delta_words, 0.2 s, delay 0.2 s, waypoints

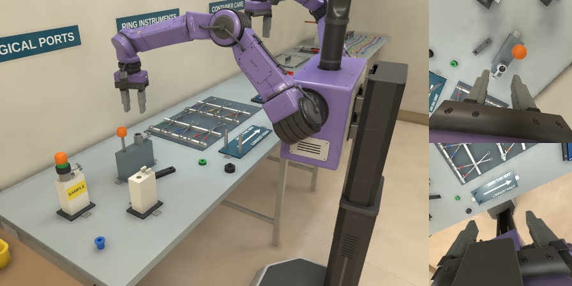R 156 248 1325, 0 100 0, 74 0 67, 94. L -262 427 1059, 0 100 0, -98 0 19, 42. Base. Camera 671, 0 47 89, 100 0 0

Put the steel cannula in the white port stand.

R near 1 L left 4 down 63 away 22 tipaway 0 open 10 B500500500
